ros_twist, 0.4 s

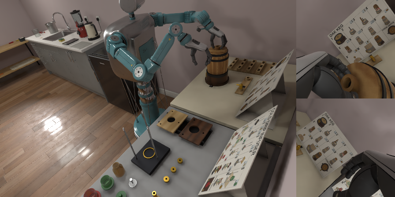R 591 -174 1110, 7 -2 -100, 99 15 7, 40, tips 15 19 124, 24 74 125, 6 75 126. L 579 196 1036, 0 0 -100, -100 -2 0, 38, tips 15 -20 125, 24 -73 126, 7 -74 125. Base. Camera 881 -999 1575, -53 60 -60, 83 52 -21

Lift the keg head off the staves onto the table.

right_twist: {linear: {x: 0.000, y: 0.000, z: 0.000}, angular: {x: 0.00, y: 0.00, z: 0.00}}
right_gripper: {position: 0.040}
right_thumb: {thumb_x: 0.000, thumb_y: 0.000, thumb_z: 0.000}
right_index: {index_x: 0.000, index_y: 0.000, index_z: 0.000}
right_middle: {middle_x: 0.000, middle_y: 0.000, middle_z: 0.000}
left_twist: {linear: {x: 0.001, y: 0.000, z: -0.002}, angular: {x: 0.00, y: 0.00, z: 0.00}}
left_gripper: {position: 0.018}
left_thumb: {thumb_x: 0.003, thumb_y: -0.035, thumb_z: -0.008}
left_index: {index_x: -0.002, index_y: 0.020, index_z: -0.004}
left_middle: {middle_x: -0.001, middle_y: 0.015, middle_z: -0.004}
cmd_vel: {linear: {x: 0.000, y: 0.000}, angular: {z: 0.000}}
